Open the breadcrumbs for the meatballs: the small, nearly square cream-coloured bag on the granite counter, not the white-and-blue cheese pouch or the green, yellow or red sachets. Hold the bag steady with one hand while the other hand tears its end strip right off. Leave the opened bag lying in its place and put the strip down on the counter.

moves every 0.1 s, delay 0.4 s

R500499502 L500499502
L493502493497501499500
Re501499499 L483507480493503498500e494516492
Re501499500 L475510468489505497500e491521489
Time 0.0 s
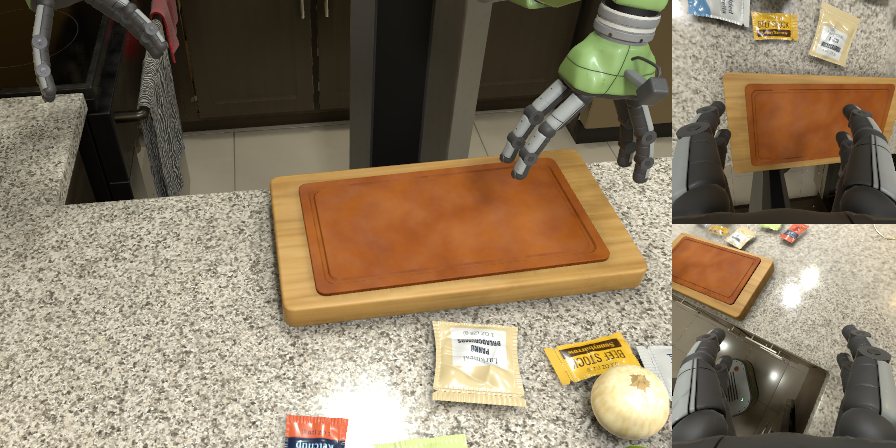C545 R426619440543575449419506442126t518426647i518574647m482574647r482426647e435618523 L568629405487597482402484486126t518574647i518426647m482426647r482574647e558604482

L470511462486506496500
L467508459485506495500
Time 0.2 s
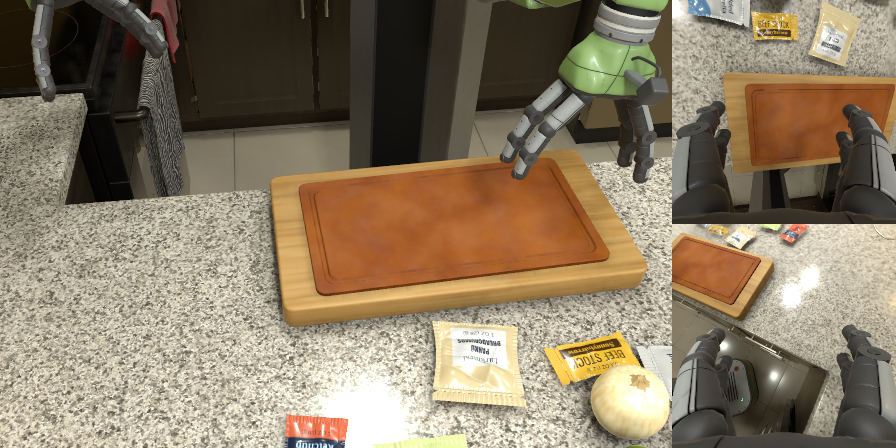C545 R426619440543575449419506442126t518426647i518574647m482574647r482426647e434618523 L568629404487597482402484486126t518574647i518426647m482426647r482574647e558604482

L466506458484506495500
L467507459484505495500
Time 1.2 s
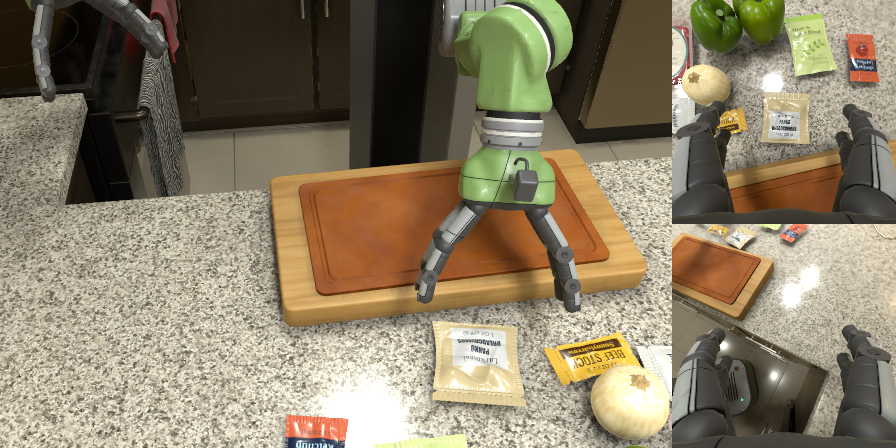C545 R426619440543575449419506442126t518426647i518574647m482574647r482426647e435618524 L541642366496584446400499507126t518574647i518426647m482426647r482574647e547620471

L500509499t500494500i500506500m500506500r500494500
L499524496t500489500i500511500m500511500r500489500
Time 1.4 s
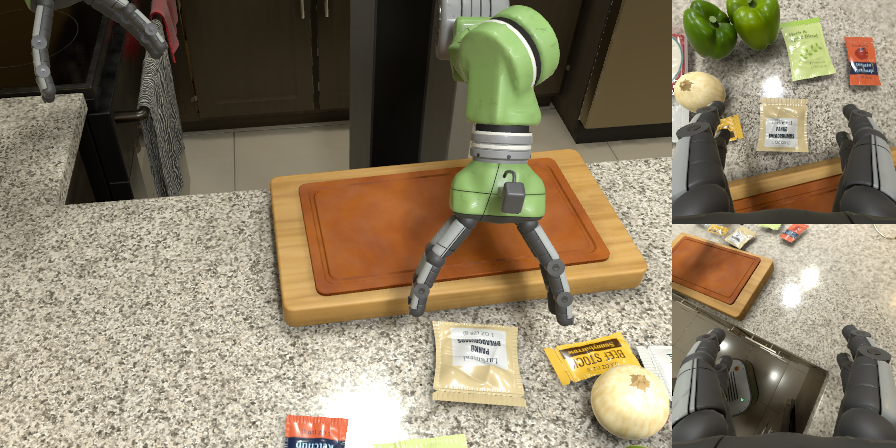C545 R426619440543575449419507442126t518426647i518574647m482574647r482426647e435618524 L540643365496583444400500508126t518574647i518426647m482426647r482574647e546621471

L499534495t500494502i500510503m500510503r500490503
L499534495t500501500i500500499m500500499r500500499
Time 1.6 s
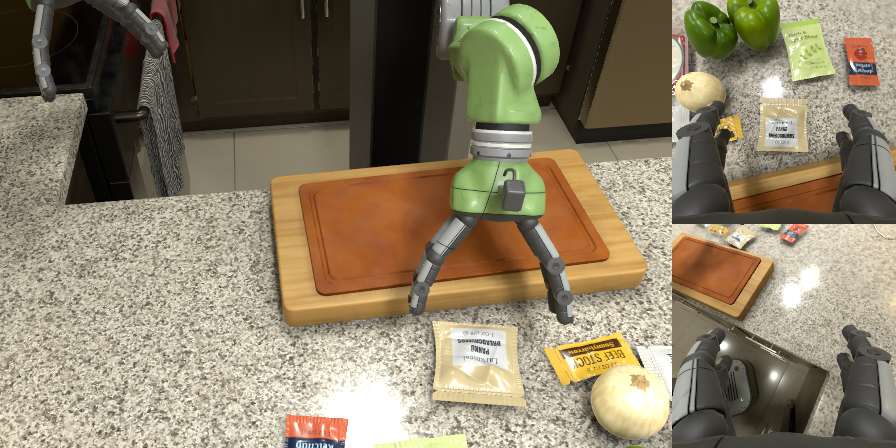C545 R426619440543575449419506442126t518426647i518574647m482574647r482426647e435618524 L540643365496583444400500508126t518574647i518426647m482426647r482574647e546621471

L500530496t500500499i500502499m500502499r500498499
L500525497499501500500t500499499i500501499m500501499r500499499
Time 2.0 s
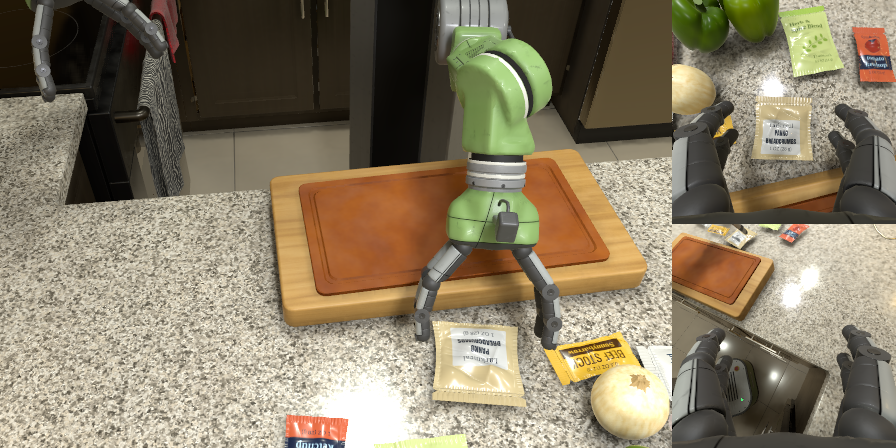C545 R426619440543575449419507442126t518426647i518574647m482574647r482426647e435618524 L539653363496582444400500508114t518566648i518436648m482436648r482564648e546624472

L499508500t500485502i500523502m500523502r500477502
L500504501t500497501i500504501m500504501r500495501
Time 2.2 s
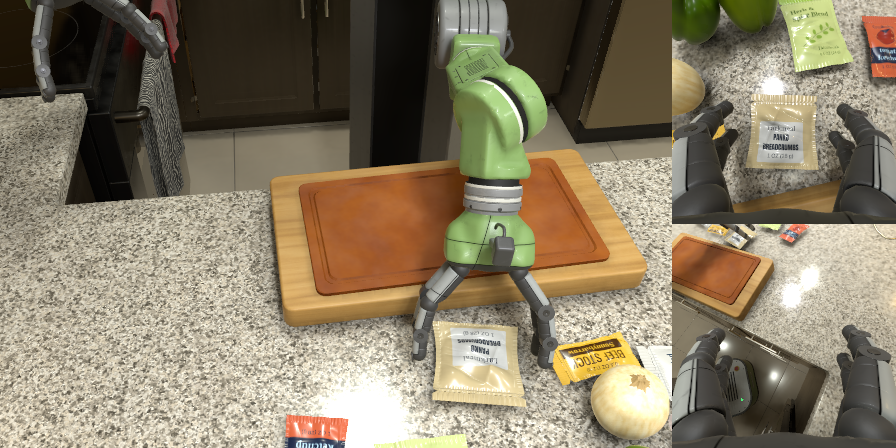C545 R426619440543575449419507442126t518426647i518574647m482574647r482426647e435618524 L539660362496583444400500508114t518566647i518436647m482436647r482564647e546625472

L500505501501500500500t500504499i500492499m500495499r500504499
Li500486498m500489498r500510498
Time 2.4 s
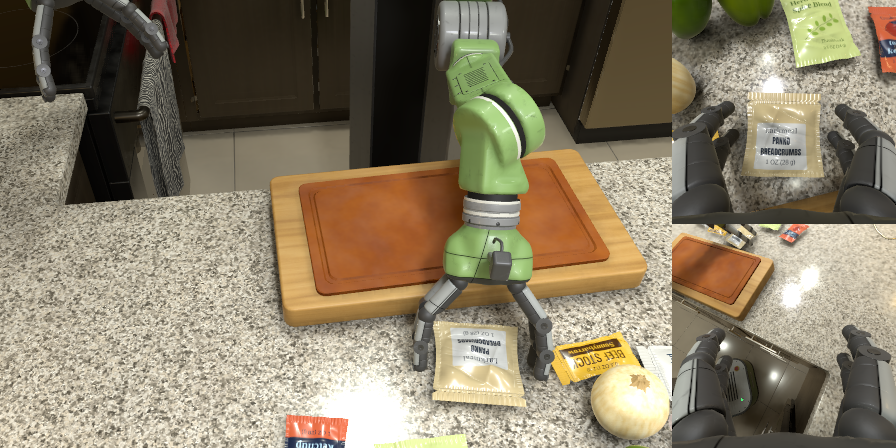C545 R426619440543575449419506442126t518426647i518574647m482574647r482426647e435618524 L539663361495582443400500508112t518564647i518437647m482437647r482563647e546626473

Lm500487498r500511498
L501505502m500488498r500507499
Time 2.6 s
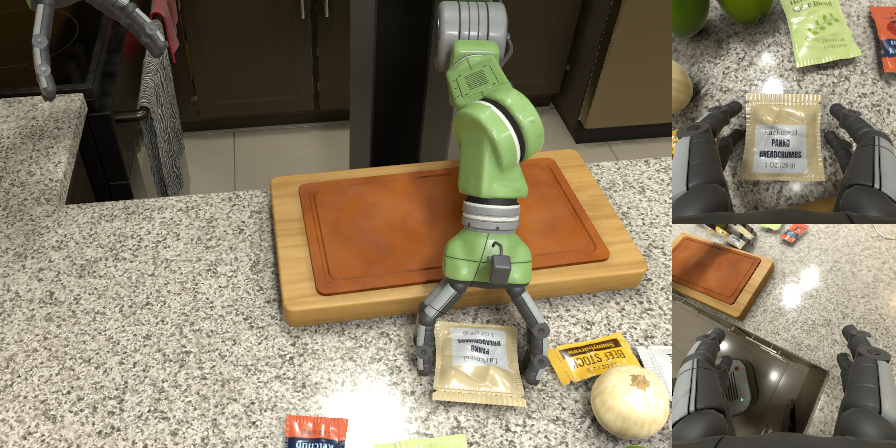C545 R426619440543575449419506442126t518426647i518574647m482574647r482426647e435618524 L539664361495582443400500509099t518559648i518445648m482442647r482559647e546627472

R503499500499498501500t500504500i500496500m500496500r500504500 L501503502t500492500i500503500m500503500r500498500
R509499501496493505500t500509500i500491500m500491500r500509500 L500501502t500486500i500509500m500512500r500490500
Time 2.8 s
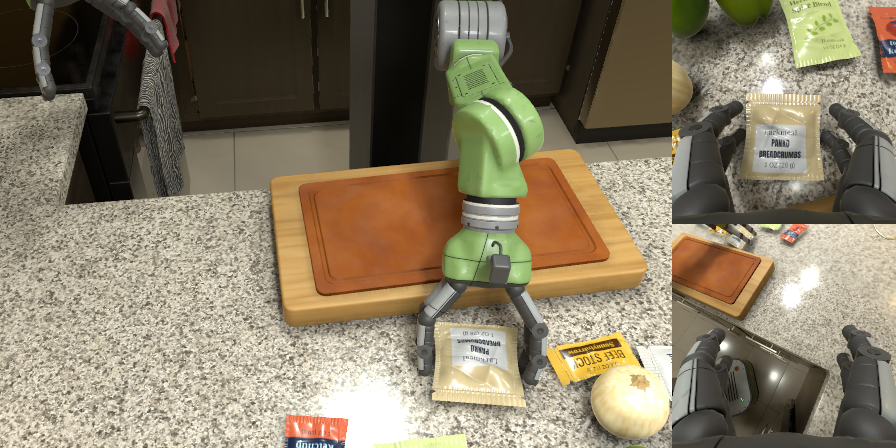C545 R426619441543575449419506442126t518426647i518574647m482574647r482426647e435618524 L539664361495582443400500509102t518560647i518442648m482445648r482557648e546627472

R512499501495489507500t500512500i500488500m500488500r500512500 L499499502t500486500i500511500r500488500
R509499501497492505500t500510500i500489500m500489500r500511500 Lt500492500i500511500m500514501r500487501
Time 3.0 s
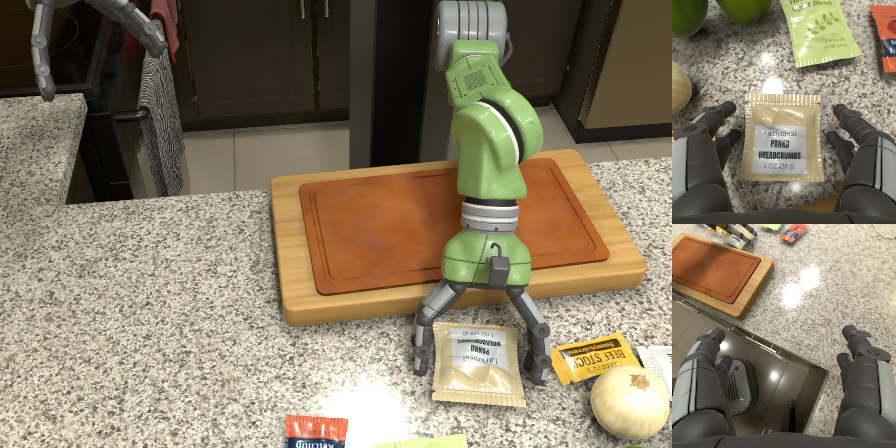C545 R426619441543575449419507442126t518426647i518574647m482574647r482426647e435618524 L539664360495582443400500509109t518563647i518438647m482437647r482562646e546626472

Rt500507500i500489500m500489500r500511500 L500499502t500498500i500511500m500513501r500487501
Rt500506500i500489500m500489500r500511500 Lt500499500i500511500m500513501r500487501
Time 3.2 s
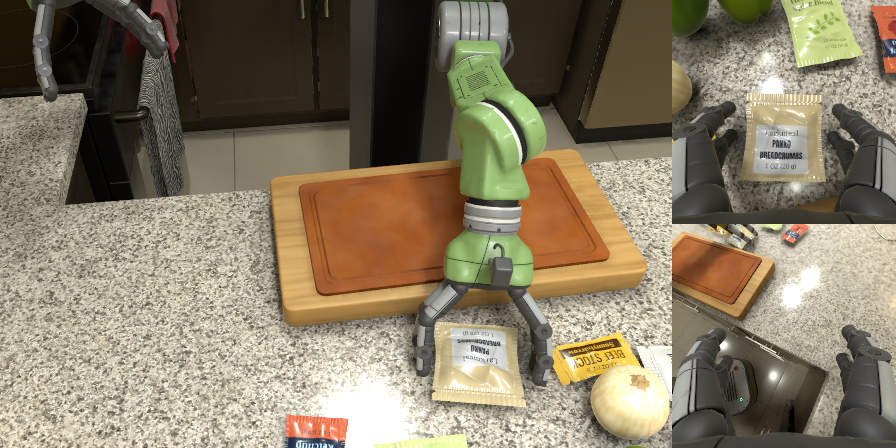C545 R427619440543575449420505440126t518428647i518571647m482571647r482429647e435618523 L539664360495582443400500509104t518559647i518439647m482435646r482563646e546627472

Rt500505500i500489500m500489500r500511500 Lt500498500i500511500m500512500r500488500
Rt500506500i500489500m500489500r500511500 Lt500495500i500512500m500511500r500489500
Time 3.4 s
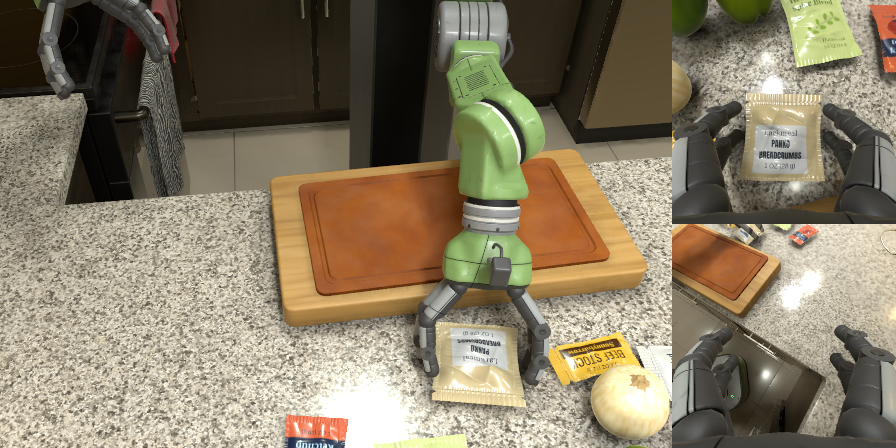C545 R429619440543575450425498434111t518437647i518563647m482563647r482437647e436619523 L539664360495582443400500509087t518550647i518446647m482444646r482555646e546626472

Rt500507500i500491500m500491500r500509500 Lt500493500i500511500m500511500r500489500
Rt500508500i500496500m500496500r500504500 Lt500492500i500505500m500512500r500488500
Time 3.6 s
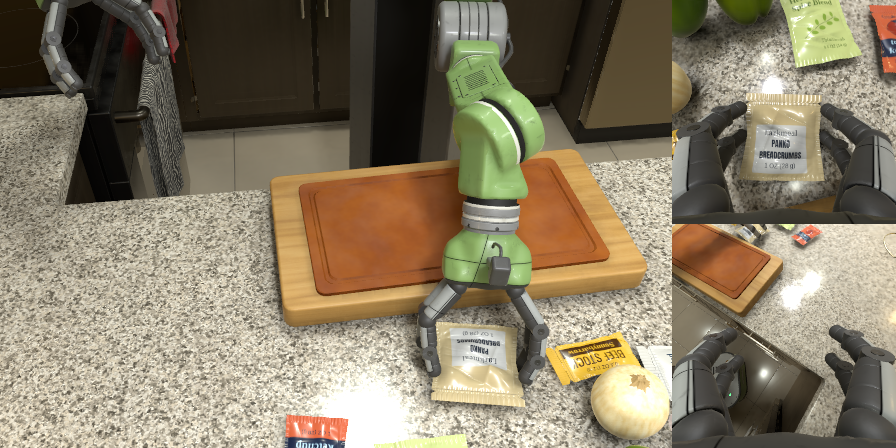C545 R430619440543575450426498433103t518440647i518559647m482559647r482441647e436618523 L539664360495582443400500509082t518548647i518451647m482448647r482552647e546626472

Rt500509500i500497500m500497500r500503500 Lt500492500i500505500m500512500r500488500
Rt500499500i500497500m500497500r500503500 Lt500490500m500511500r500488500
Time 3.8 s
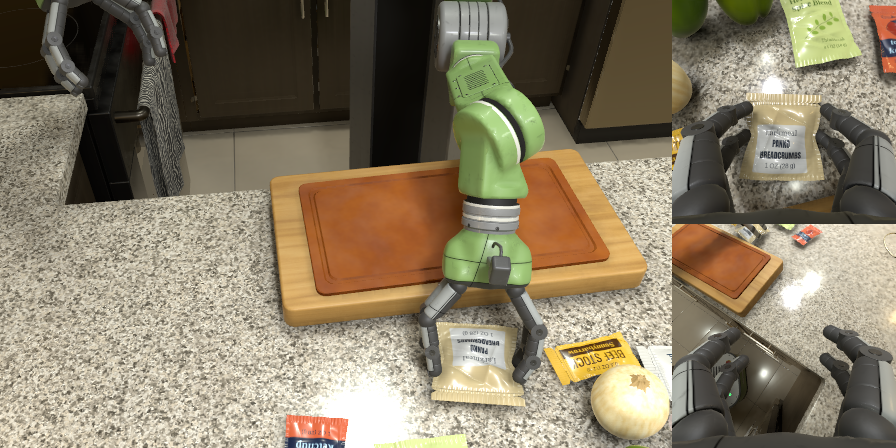C545 R430619440543575450426498433090t518444647i518550647m482550647r482450647e436618523 L539664361495582443400500509073t518547647i518459647m482454647r482546647e546626472

Rt500508499i500481497m500481497r500519497 Lt500496499i500510498m500508499r500492499
Rt500500499i500499500m500499500r500501500 Lt500488497i500522494m500520496r500480496
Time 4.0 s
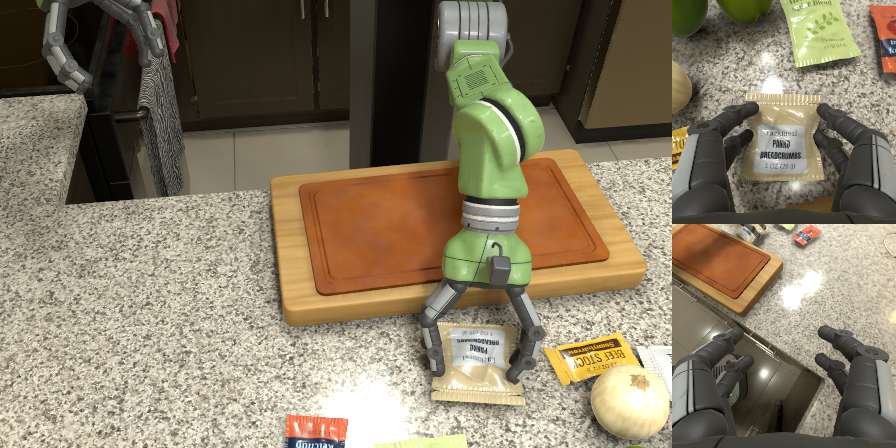C545 R430619440543575450426498433083t518447647i518546647m482546647r482454647e436618523 L539664361495582443400500509064t518544647i518464647m482456647r482544647e546626472

Rt500504500i500503500m500503500r500497500 Lt500481495i500533489m500533491r500467491
Lt500478494i500531488m500536489r500464489
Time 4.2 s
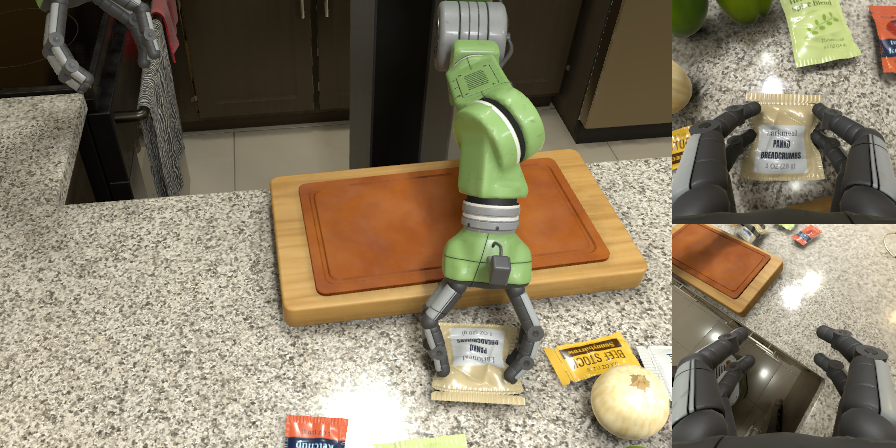C545 R430619440543575450426498433074t518454647i518544647m482544647r482456647e436618523 L539663361495582443400500509055t518538647i518467647m482460647r482541647e546626472

Lt500506502i500483504m500499501r500501501
Lm500490503r500509503
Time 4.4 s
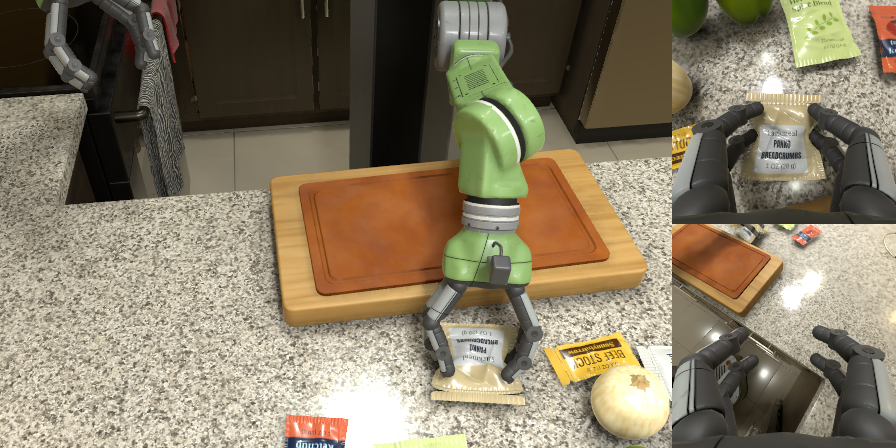C545 R430619440543575450426498433071t518453647i518540647m482540647r482460647e436618523 L539663361495582443400500509048t518534647i518469647m482461647r482539647e546626472

Lm500485505r500513504
Li500483503m500492502r500508502
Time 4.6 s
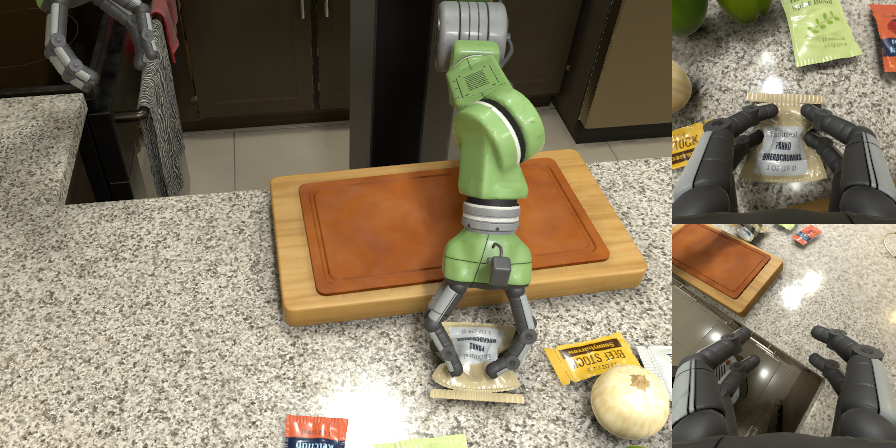C545 R430619440543575450426498433068t518456647i518540647m482540647r482460647e436618523 L539664361495582444400500509013t518521643i518492640m482474645r482527645e546626472

Li500489501m500495501
Li500492501
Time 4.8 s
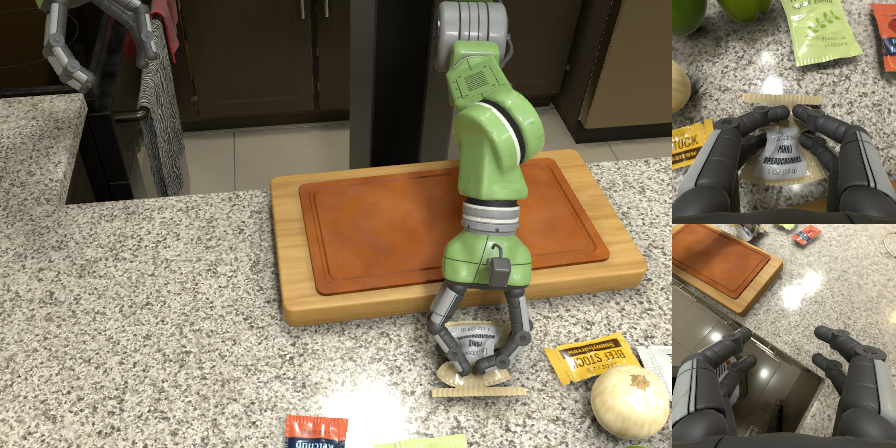C545 R430619440543575450426498433070t518457647i518542647m482542647r482458647e436618523 L539664361495582444400500509015t518521644i518490641m482476645r482525645e546626472

Li500498500
Li500503500m500498500r500502500
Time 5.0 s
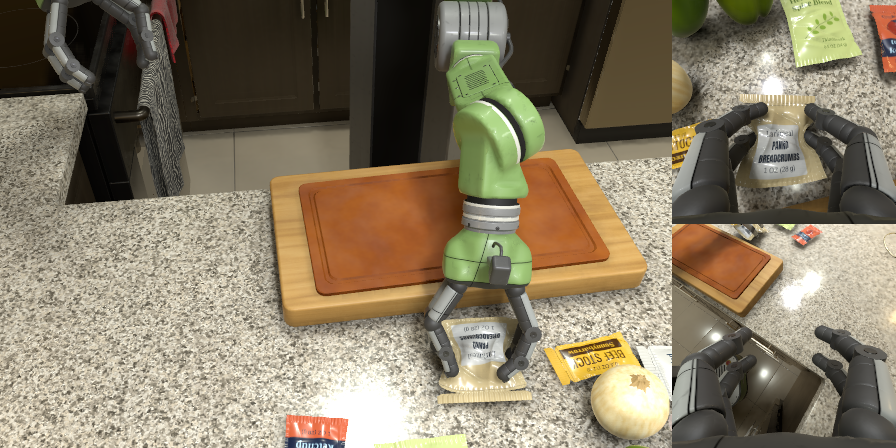C545 R430619440543575450426498433070t518457647i518543647m482543647r482457647e436618523 L539664361495582443400500509042t518531646i518472646m482468647r482532647e546626472

Lm500499500
Lm500500499r500501500
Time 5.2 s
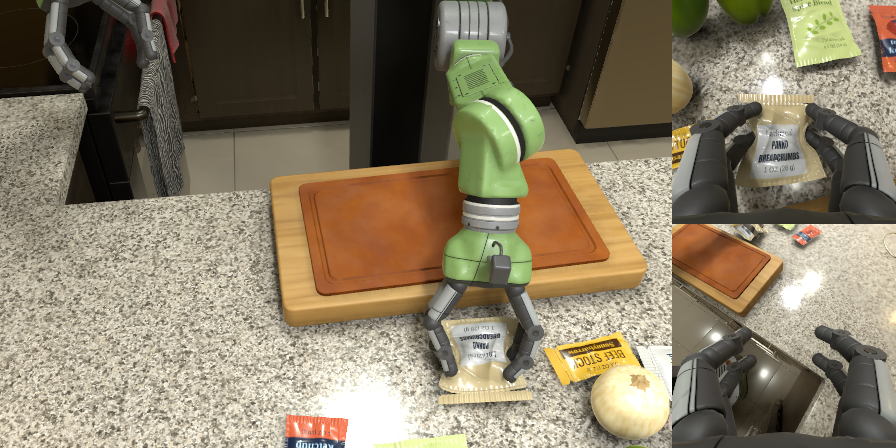C545 R430619440543575450426498433070t518457647i518543647m482543647r482457647e436618523 L539663361495582443400500509048t518531646i518467647m482466647r482533647e546626472

Li500502500m500501500
hold
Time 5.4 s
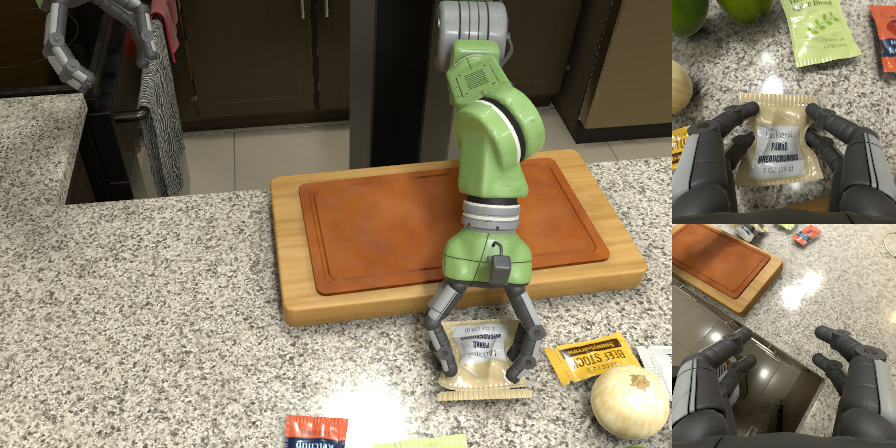C545 R430619440543575450426498433070t518457647i518543647m482543647r482457647e436618523 L539663361495582443400500509051t518531646i518465647m482465647r482534647e546626472

Lm500502500r500499500
R500499502
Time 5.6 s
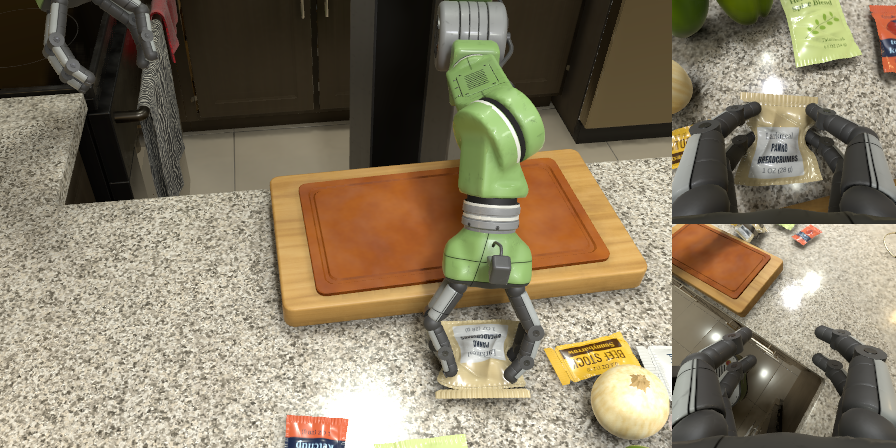C545 R430619440543575450426498433070t518457647i518543647m482543647r482457647e436618523 L539663361495582443400500509048t518531646i518467647m482465647r482534647e546626472

R500499503 Lm500503500
hold
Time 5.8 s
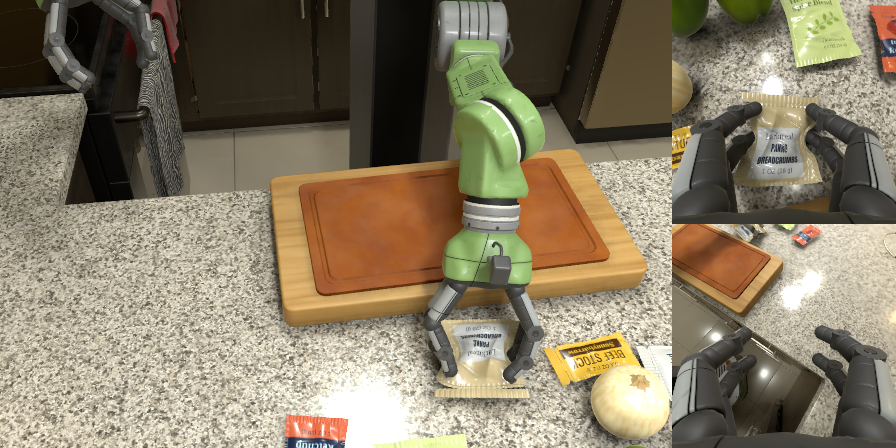C545 R430619440543575450426498433070t518457647i518543647m482543647r482457647e436618523 L539664361495582443400500509048t518531646i518468647m482466647r482534647e546626472

Lm500503500r500498500
R500499501 Lm500503499
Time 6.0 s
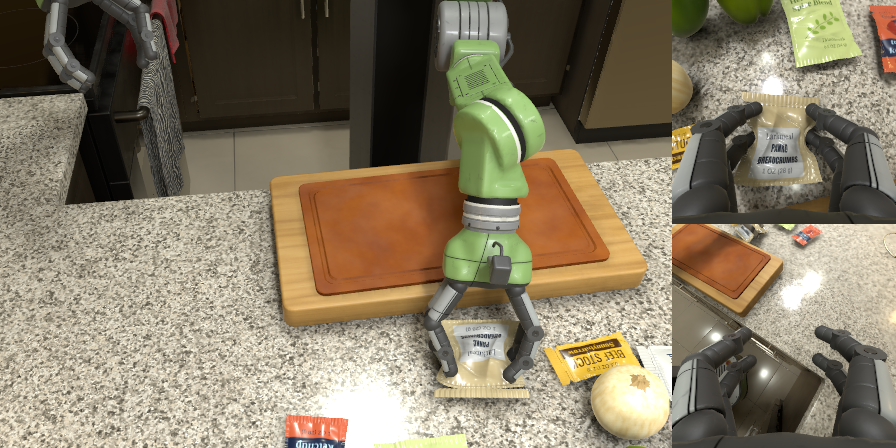C545 R430619440543575450426498433070t518457647i518543647m482543647r482457647e436618523 L539664361495582443400500509047t518531646i518468647m482466647r482534647e546626472

Lm500503499r500497499
Lm500503499
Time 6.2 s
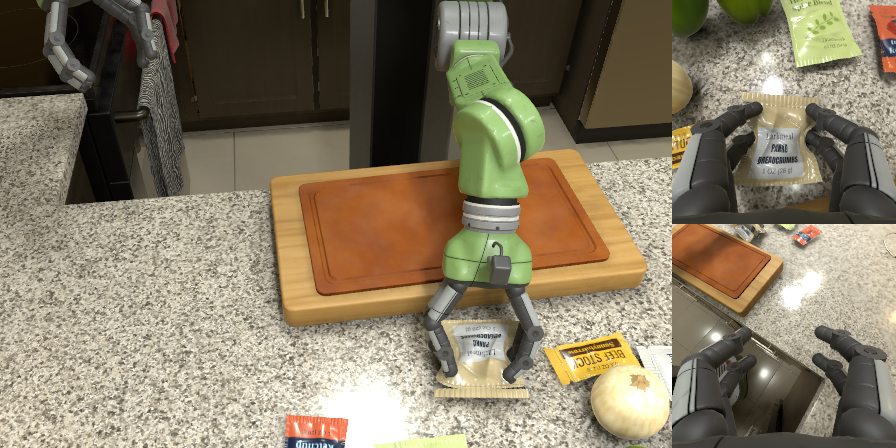C545 R430619440543575450426498433070t518457647i518543647m482543647r482457647e436619523 L539664361495582443400500509047t518531646i518468647m482466647r482534647e546626472

R503499501498497502500t500505500i500494500m500494500r500506500 L500495501496500500500r500497499
R510499501495491506500t500511500i500489500m500489500r500511500 L501484501490500501500m500502500r500497500
R516498501494486509500t500501500i500498500m500498500r500502500 L500473502485500502500r500497500
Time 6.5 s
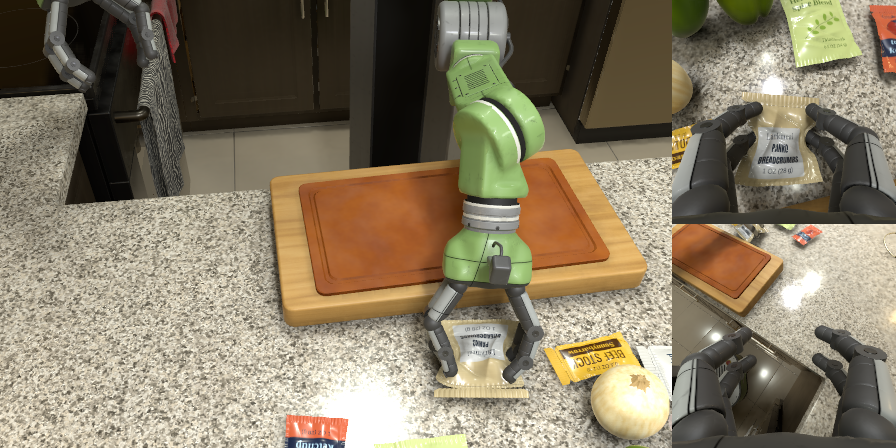C545 R430619441543575450426498433070t518457647i518543647m482543647r482457647e436619523 L539664361495582443400500509047t518531646i518468647m482467647r482534647e546626472

R518497501493484510500t500510498i500486498m500486498r500514498 L500468502481500502500r500497500
R518497501493484509500t500503500i500498500m500498500r500502500 L500467502480499501500
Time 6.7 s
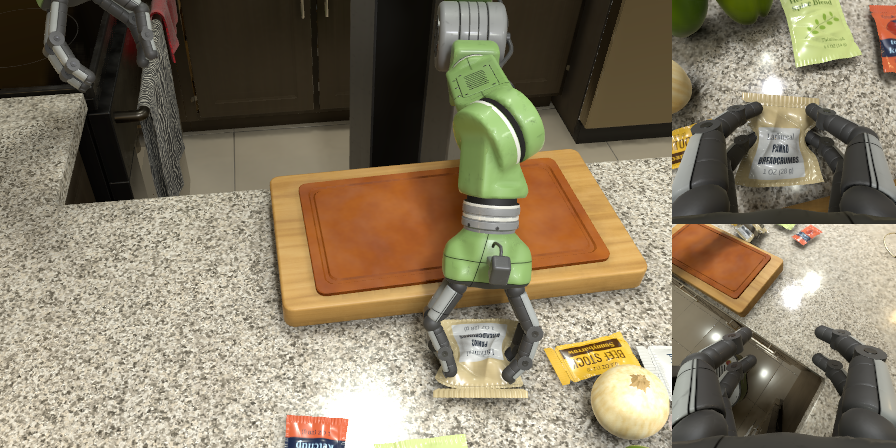C545 R430619440543575450426498433070t518457647i518543647m482543647r482457647e436619523 L539664361495582443400500509047t518531646i518468647m482468646r482533646e546626472

R517499501493484509500t500505500i500495500m500495500r500505500 L499467501480499501500
R517499501494485509500t500508499i500489498m500489498r500511498 L498468500480498501500
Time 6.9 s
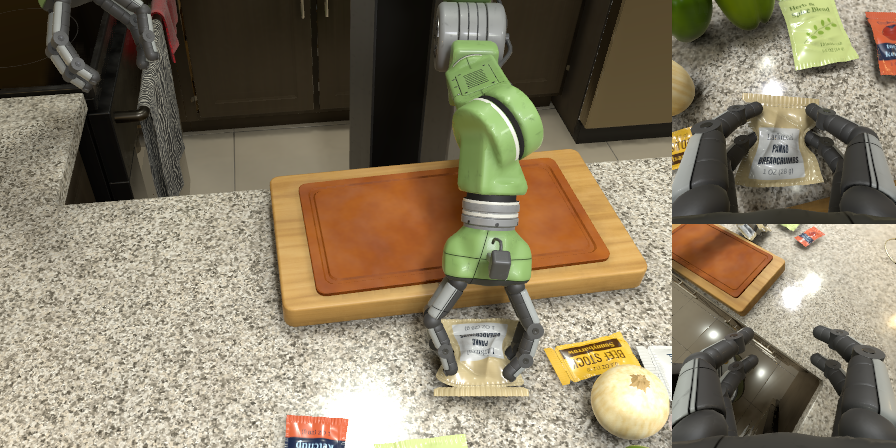C545 R431619440543575450429494429061t518461647i518538647m482538647r482462647e437619523 L539661360495579439400500508047t518531646i518468647m482469646r482532646e546628474

R517498500494484509500t500519495i500473492m500473492r500527492 L497471500480497500500
R517498500494484509500t500499500i500501500m500501500r500499500 L497472501480496499500
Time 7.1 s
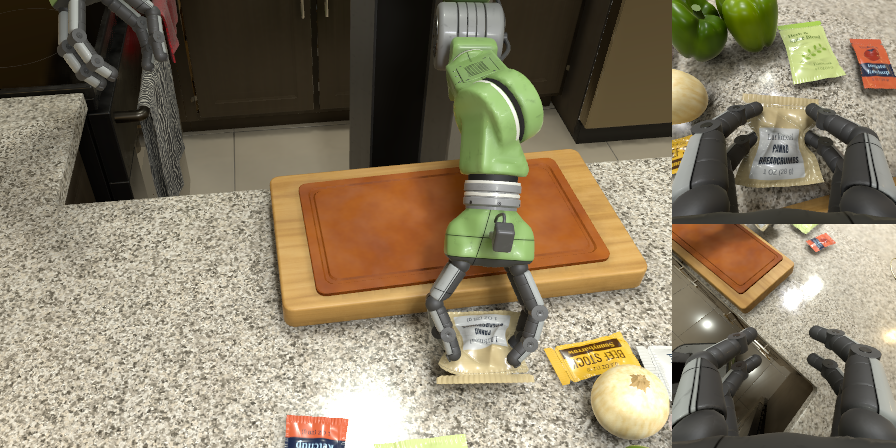C545 R435618440543576451438485423056t518463647i518535647m482535647r482465647e439619522 L539655360494571430400500508047t518531646i518468647m482469646r482532646e547630479

R517499500494484509500t500494501 L497473501480495499500
R517498501494484509500i500516504m500516504r500484504 L497473501480494499500
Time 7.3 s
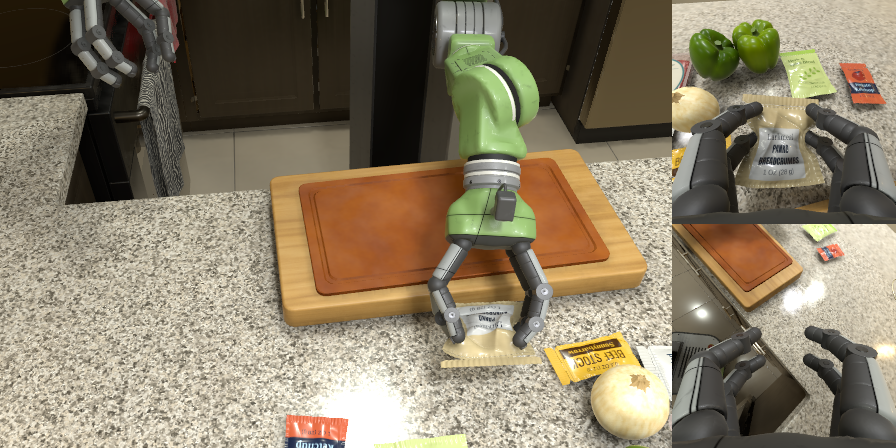C545 R438618440544576452446480418047t518468646i518531646m482531646r482469646e440619522 L539650360494563422400500508047t518531646i518468647m482469646r482531646e547632484

R517498501494483508500t500496501 L496474501481493499500m500501500
R517498500494483508500 L495475501481493499500r500499500
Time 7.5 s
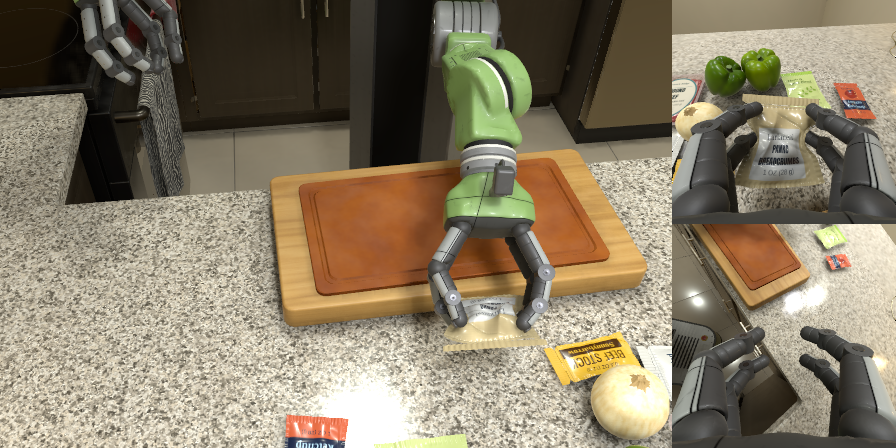C545 R442618440544577454460471413030t518475645i518521644m482521644r482479644e442619521 L539642360496549413400501505047t518531646i518468647m482469646r482531646e547634488

R517499500494483508500 L495475501481493498500
R517498500495484508500 L495475503481494498500
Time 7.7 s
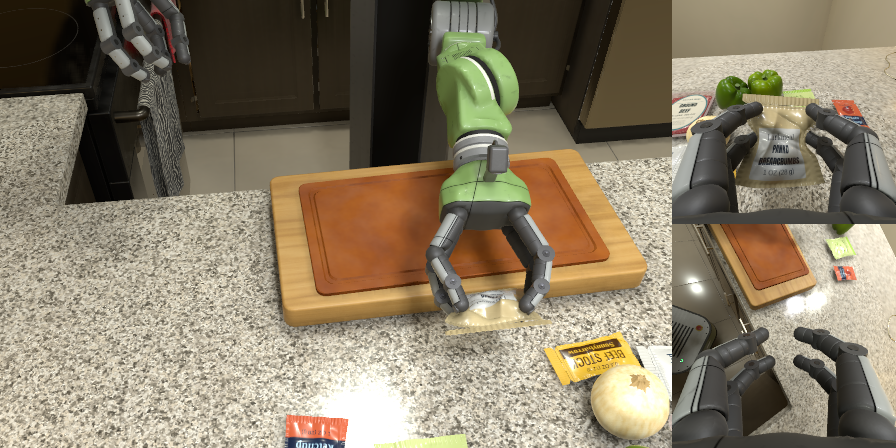C545 R446618440544578456472465411034t518473646i518523645m482523645r482477645e444619521 L538636359499536407400502502047t518531646i518468647m482469646r482531646e546636491

R517498501495483508500 L494475506480496499500
R517498501495483508500 L493478512480499499500
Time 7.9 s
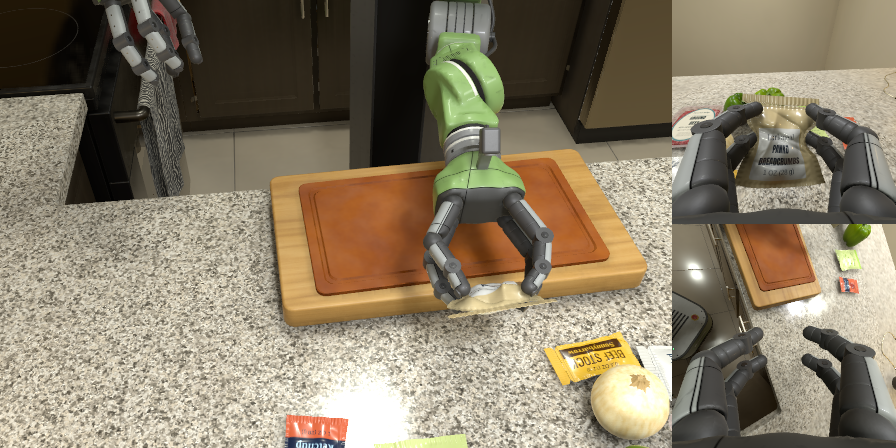C545 R448618440544579457482461410043t518470646i518529646m482529646r482471646e446618520 L538632359503527404400503498047t518531646i518468647m482469646r482531646e546638493

R517498501494483507500 L491480519480503499500
R518498501494483507500 L489486527483508499500
